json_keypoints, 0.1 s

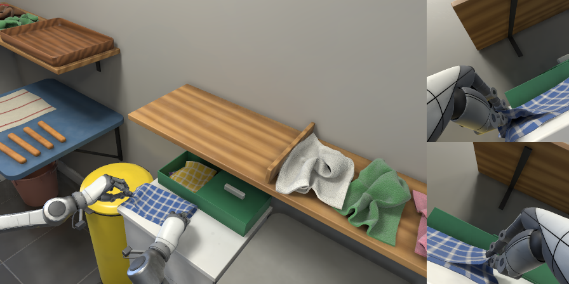R 657 -54 773, 72 32 -61, 62 8 78, 0, tips 18 44 133, 27 52 135, 6 47 133, -12 47 60. L 608 168 772, 77 -18 -61, -63 -4 -78, 0, tips 17 -44 135, 28 -53 135, 7 -50 134, -11 -47 60. Base. Camera 162 -572 1637, 62 51 -60, 67 -74 7
{"right": {"points": [569.7, -92.6, 846.4, 650.4, -55.3, 765.2, 662.8, -53.7, 780.7], "thumb": [17.6, 44.5, 133.5], "index": [27.0, 51.9, 135.0], "middle": [5.5, 47.0, 133.5], "ring": [-11.5, 46.7, 60.4]}, "left": {"points": [515.2, 189.2, 845.7, 601.5, 167.4, 764.7, 614.1, 168.2, 780.3], "thumb": [17.4, -44.1, 134.6], "index": [27.7, -53.2, 135.4], "middle": [7.4, -50.1, 134.2], "ring": [-10.9, -47.1, 59.9]}, "base": [0.0, 0.0, 0.000]}

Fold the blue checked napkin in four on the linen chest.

{"right": {"points": [566.2, -93.6, 845.8, 647.5, -56.6, 765.1, 659.8, -54.9, 780.8], "thumb": [19.4, 63.2, 126.0], "index": [22.6, 42.1, 130.7], "middle": [5.3, 41.2, 130.0]}, "left": {"points": [511.7, 188.0, 844.8, 598.6, 166.9, 764.2, 611.0, 167.6, 779.9], "thumb": [20.5, -67.7, 124.8], "index": [22.2, -40.4, 130.2], "middle": [5.2, -41.0, 129.2], "ring": [-10.9, -47.2, 59.9]}}
